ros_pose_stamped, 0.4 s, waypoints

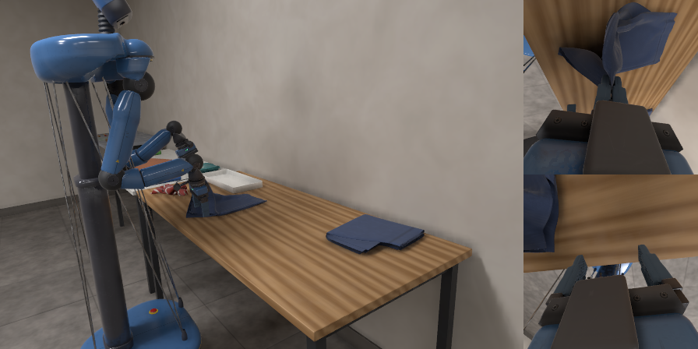R 283 -195 100, 12 17 -98, 1 -99 -17, 88. L 363 51 225, 35 -14 -93, 93 -6 36, 7. Base. Camera -246 -1666 628, 48 84 -24, 86 -51 -5
right_pose: {position: {x: 0.2833, y: -0.1954, z: 0.0998}, orientation: {x: -0.995, y: 0.000, z: -0.059, w: 0.086}}
right_gripper: {position: 0.0877}
left_pose: {position: {x: 0.3634, y: 0.0513, z: 0.2255}, orientation: {x: 0.724, y: 0.663, z: 0.084, w: 0.172}}
left_gripper: {position: 0.0069}
base: {forward: 0.0000, left: 0.0000, turn_left: 0.000}

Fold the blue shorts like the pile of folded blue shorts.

right_pose: {position: {x: 0.2803, y: -0.1873, z: 0.1003}, orientation: {x: -0.996, y: -0.001, z: -0.054, w: 0.075}}
left_pose: {position: {x: 0.3496, y: 0.0729, z: 0.1973}, orientation: {x: 0.750, y: 0.639, z: 0.063, w: 0.156}}
left_gripper: {position: 0.0041}
base: {forward: 0.0000, left: -0.0001, turn_left: 0.000}
